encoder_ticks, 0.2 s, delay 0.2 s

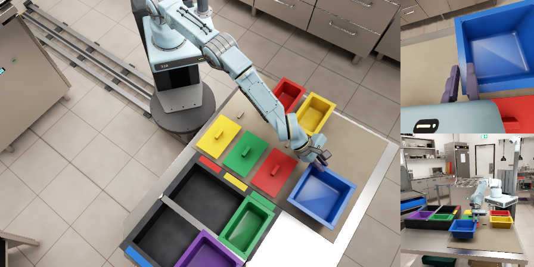R joints -22 72 9 39 18 21 135, 825 403 111, 61 53 -59, 66 -75 1, 14. Torso joints 558. Camera 1095 -10 1081, -45 4 -89, 20 98 -6
1795,2872,2153,2495,2258,2291,3584,14,558

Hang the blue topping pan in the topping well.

1871,2753,2191,2610,2264,2318,3520,0,558
